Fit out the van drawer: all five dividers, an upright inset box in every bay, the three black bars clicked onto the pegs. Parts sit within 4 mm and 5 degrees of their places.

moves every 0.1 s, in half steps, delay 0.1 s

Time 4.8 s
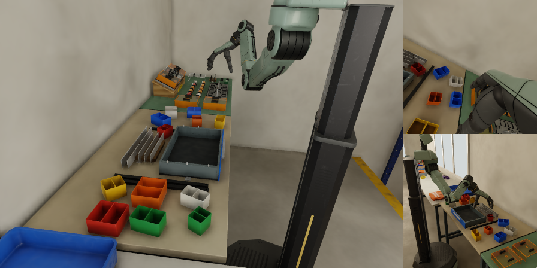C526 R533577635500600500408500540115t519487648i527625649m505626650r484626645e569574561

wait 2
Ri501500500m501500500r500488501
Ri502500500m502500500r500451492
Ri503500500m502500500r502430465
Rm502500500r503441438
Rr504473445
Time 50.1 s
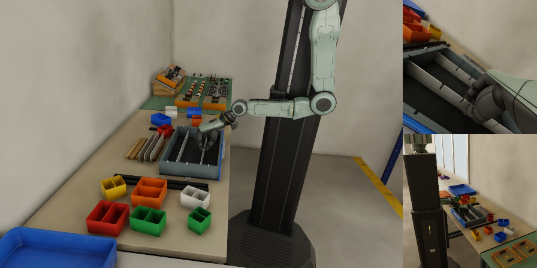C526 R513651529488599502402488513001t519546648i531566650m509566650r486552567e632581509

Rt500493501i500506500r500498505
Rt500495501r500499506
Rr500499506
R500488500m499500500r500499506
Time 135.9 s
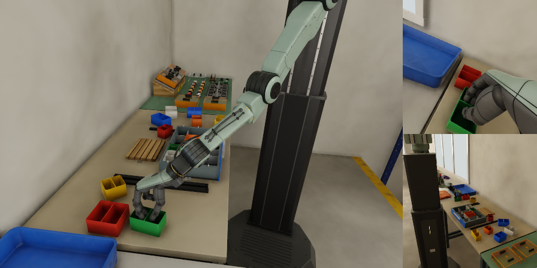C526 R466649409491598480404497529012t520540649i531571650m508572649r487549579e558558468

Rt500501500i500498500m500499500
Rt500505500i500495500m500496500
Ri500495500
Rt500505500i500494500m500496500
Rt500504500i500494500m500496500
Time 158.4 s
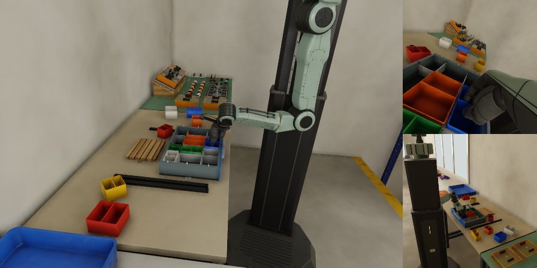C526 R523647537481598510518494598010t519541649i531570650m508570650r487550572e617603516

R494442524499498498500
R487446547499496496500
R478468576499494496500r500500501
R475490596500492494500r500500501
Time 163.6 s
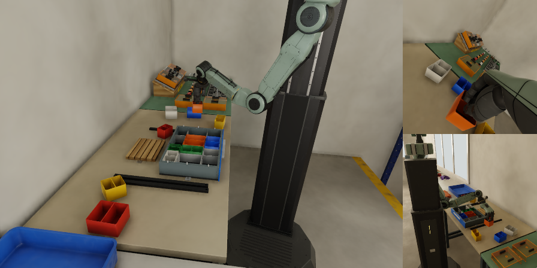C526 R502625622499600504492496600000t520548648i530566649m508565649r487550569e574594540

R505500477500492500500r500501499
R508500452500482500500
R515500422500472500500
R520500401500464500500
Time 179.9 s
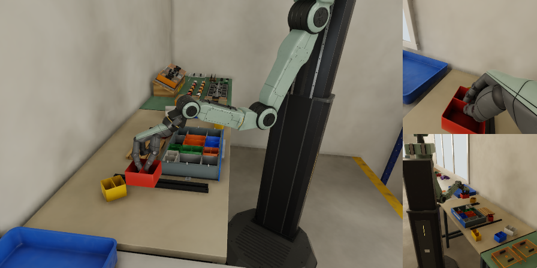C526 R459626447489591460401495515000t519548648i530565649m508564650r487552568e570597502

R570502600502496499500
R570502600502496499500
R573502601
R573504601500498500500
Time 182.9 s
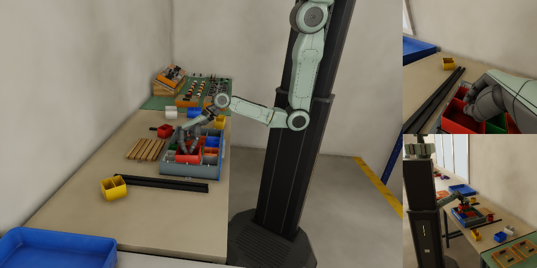C526 R494639497495592460401499510000t519547648i530565649m508564650r487552568e613603517

R502522499
R502524499
R503524501501502504500t500515495m500493497
R505524502502502506500
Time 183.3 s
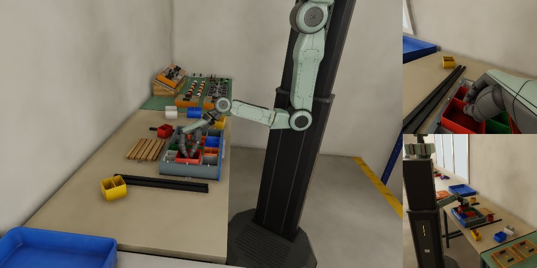C526 R495643497493591460401497510000t519547648i530565649m508564650r487552568e615603517

R504520501
R502516499501500502500
R500508500
R500502500
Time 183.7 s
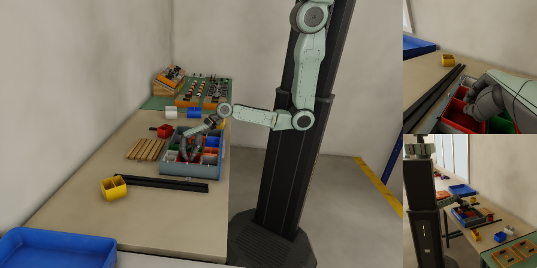C526 R495648497490591461401494511000t519548648i530565649m509564650r487552568e617603517

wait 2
Rt500507498i500496499m500496499
Rt501500500i500499500m500499500
Rt500499500i500501500m500501500
hold
Rt499500500i500501500m500501500
Rt500499500i500502500m500501500
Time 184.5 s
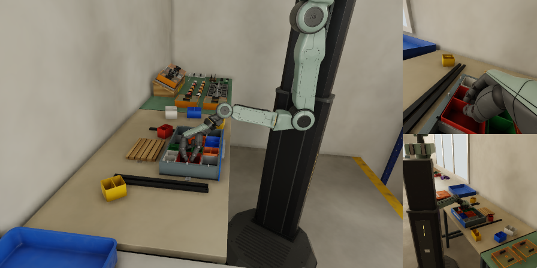C526 R495648497490592461401494511001t519545649i530566650m509566650r487552568e617603516

Rt500496500i499504500m500504500
Rt500496499
R500500500t500498500i500502500m500504500r500499503
Rr500497507
R500488500i501500500r500497508
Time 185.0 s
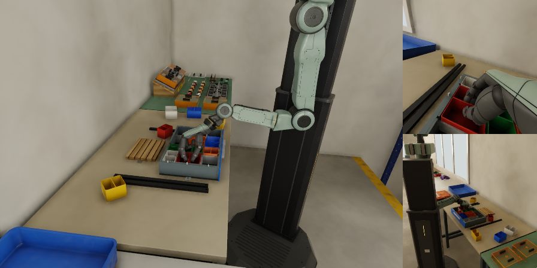C526 R495648497490592461401494511009t519542648i530570650m509570650r487552568e617603517

R500466500r500498507
R490448497502496499500m499500499r500499505
R471436491504490501500
R446448479510482499500r500500502
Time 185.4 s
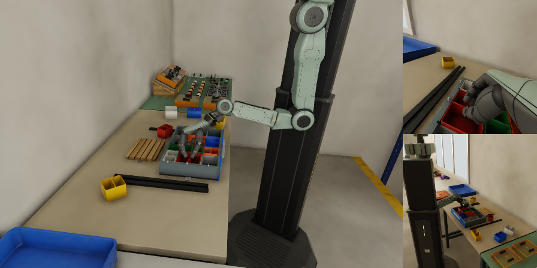C526 R495642497490592461401494510009t519542649i530570650m509571650r487548578e616603517

R420474467516472498500
R403494456518468498500
R397500450519468500500
R398498445520468501500
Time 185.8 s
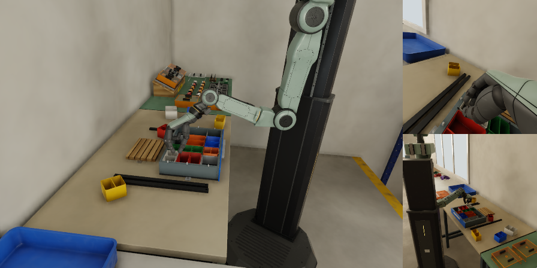C526 R479635491498595470401495491009t519542649i530570650m508571649r487548580e594603517

R402496440518468504500
R404498435517470507500
R405500432515474507500
R410500428513476506500
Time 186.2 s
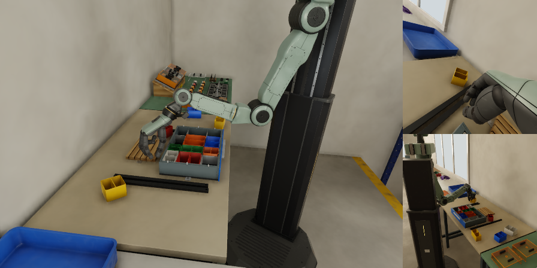C526 R457635478502599484406496466009t519542649i530570650m508571649r487548580e567596513

R419500427511480507500
R423500428509482507500
R433502431506484506500
R440504434506488506500
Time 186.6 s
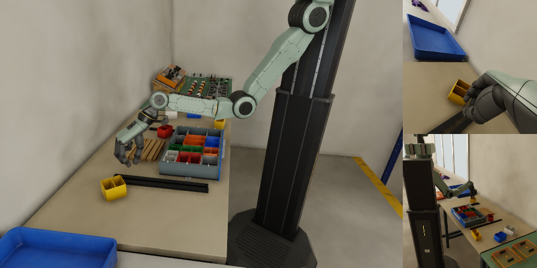C526 R438635463500600494413497451009t519542649i530570650m508571649r487548580e546585504

R454508449504492505500
R469508462502494506500
R483506476501496504500
R492504488
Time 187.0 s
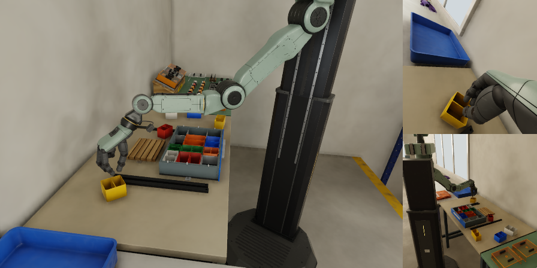C526 R427636451498600498417497444009t519542649i530570650m508571649r487548580e534573497

R496502495
hold
hold
hold
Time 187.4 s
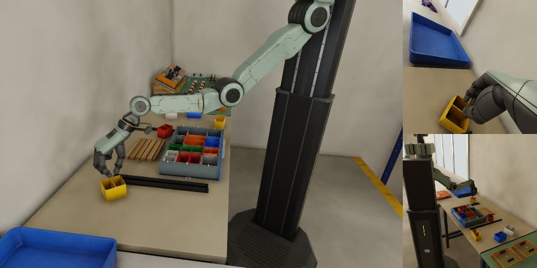C526 R426636449498600498418497444009t519542649i530570650m508571649r487548580e532571496

hold
hold
hold
R501500502
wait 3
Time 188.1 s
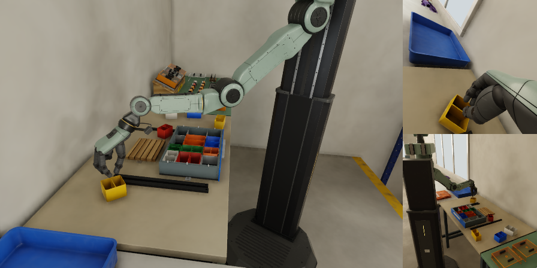C526 R426637450497600498417497444009t519542649i530570650m508571649r487548580e532571496

R498522501
R498544501
R498550501
R498540501501502502500
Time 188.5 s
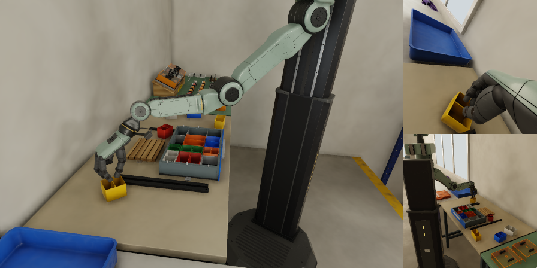C526 R426643450498600498418497444009t519542649i530570650m508571649r487548580e531570496

R500530500
R502520499
R500508500
hold
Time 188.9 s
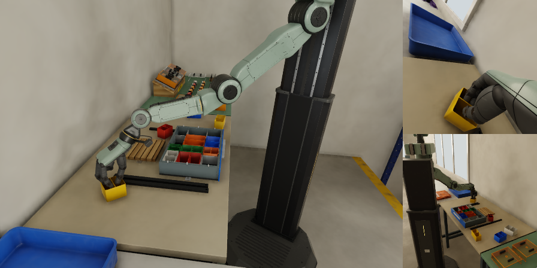C526 R426649450497600498417497444009t519542649i530570650m508571649r487548580e529568495

hold
Rt500502500i500499501m500499501
Rt500506500i500496501m500496501
Ri500495500m500496500
Rt500506500i500493499m500494500
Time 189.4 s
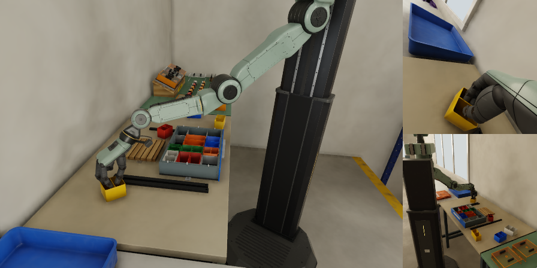C526 R426649450497600498417496444006t519544649i531569651m508569650r487548580e529568495

Rt500501499m500494499
Rt501506498m500498499r500500499
R500494500t502513495i499495498m500497497r500500497
R500470500t502518494i498494497m500495497r500500496
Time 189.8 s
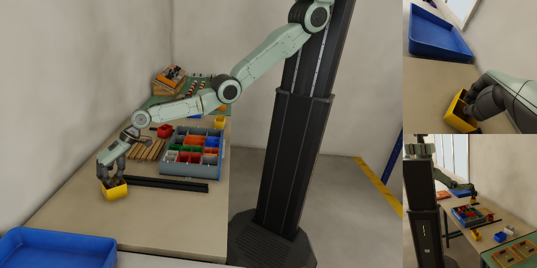C526 R426649450497600498417496444000t519546649i531564650m508565650r487548580e529568495

R500444500i498493497m500494496
R502426499m499493497r500500497
R502416499i498492497r500500497
R500424500r500500497
